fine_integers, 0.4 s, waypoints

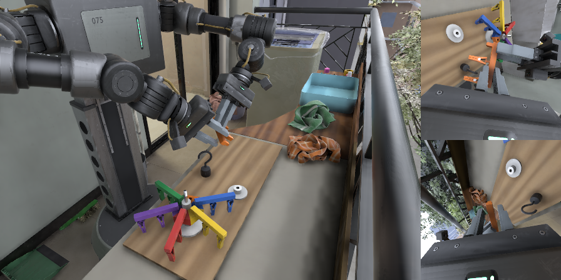R 566 -50 192, 34 66 -67, -53 -45 -72, 30. L 536 -3 203, 0 -71 -71, -34 -67 66, 12. Camera 899 -481 525, -54 65 -53, 78 63 -3
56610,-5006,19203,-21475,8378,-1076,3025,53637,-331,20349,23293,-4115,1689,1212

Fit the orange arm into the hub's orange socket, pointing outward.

56876,-4586,18673,-21453,8382,-1099,3026,53651,-324,20339,23214,-4106,1709,0
